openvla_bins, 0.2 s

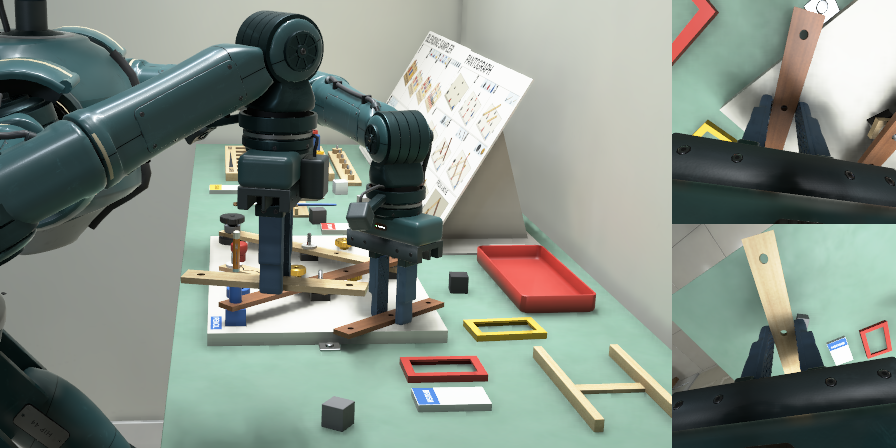R -56 47 1033, -3 97 24, 16 -23 96, 24. L 66 102 1339, -2 97 25, -72 -19 67, 28. Base. Camera 442, 2 -97 -25

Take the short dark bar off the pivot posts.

128 128 128 128 128 128 43 128 128 128 128 128 128 87 128 128 128
